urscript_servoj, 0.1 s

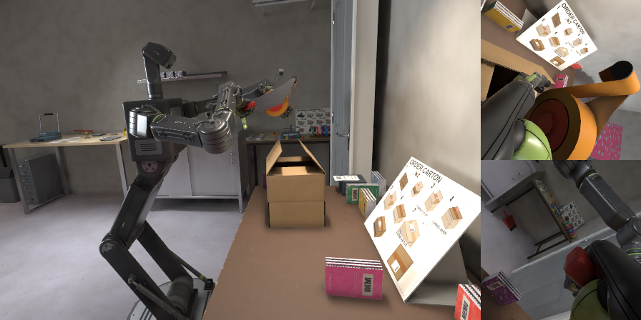R joints 80 31 -60 121 77 -58 -5, 401 57 390, 37 32 -87, -2 94 33, 61, tips 15 -36 107, 20 41 65, 5 39 65, -9 34 63, -20 34 70. L joints 99 43 -85 89 140 -44 81, 528 13 492, -27 -96 6, -70 24 67, 96, tips 15 37 106, 21 -130 107, 4 -130 108, -13 -131 104, -31 -125 83. Torso joints 465. Base. Camera 452 -1225 528, -7 97 -23, 100 6 -7
servoj([1.3935, 0.5413, -1.0428, 2.1178, 1.3440, -1.0177, -0.0897]) # right
rq_move(93) # right
set_thumb([0.015, -0.036, 0.107]) # right
set_index([0.020, 0.041, 0.065]) # right
set_middle([0.005, 0.039, 0.065]) # right
set_ring([-0.009, 0.034, 0.063]) # right
set_little([-0.020, 0.034, 0.070]) # right
servoj([1.7216, 0.7526, -1.4801, 1.5478, 2.4420, -0.7673, 1.4112]) # left
rq_move(0) # left
set_thumb([0.015, 0.037, 0.106]) # left
set_index([0.021, -0.130, 0.107]) # left
set_middle([0.004, -0.130, 0.108]) # left
set_ring([-0.013, -0.131, 0.104]) # left
set_little([-0.031, -0.125, 0.083]) # left
set_torso([0.465])
set_base([0.000, 0.000, 0.0000])

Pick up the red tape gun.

servoj([1.4004, 0.5394, -1.0450, 2.1221, 1.3349, -1.0233, -0.0887]) # right
rq_move(84) # right
set_index([0.021, 0.045, 0.060]) # right
set_middle([0.005, 0.043, 0.061]) # right
set_ring([-0.010, 0.036, 0.057]) # right
set_little([-0.018, 0.034, 0.070]) # right
servoj([1.6867, 0.7952, -1.4376, 1.4966, 2.4670, -0.8525, 1.3454]) # left
set_index([0.021, -0.129, 0.107]) # left
set_little([-0.031, -0.126, 0.083]) # left
set_base([0.000, 0.000, 0.0002])
